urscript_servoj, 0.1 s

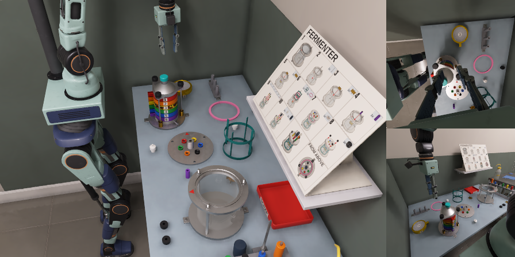R joints -24 7 -3 113 1 59 100, 402 142 328, 0 0 -100, 98 18 0, 42. Torso joints 430. Base. Camera 235 -1204 1065, 15 73 -67, 98 -20 0
servoj([-0.4145, 0.1291, -0.0558, 1.9797, 0.0132, 1.0336, 1.7437])
rq_move(177)
set_torso([0.430])
set_base([0.000, 0.000, 0.0000])

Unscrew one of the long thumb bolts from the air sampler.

servoj([-0.3905, 0.1696, -0.1175, 2.0140, 0.0257, 0.9614, 2.0342])
set_base([0.000, 0.000, -0.0001])
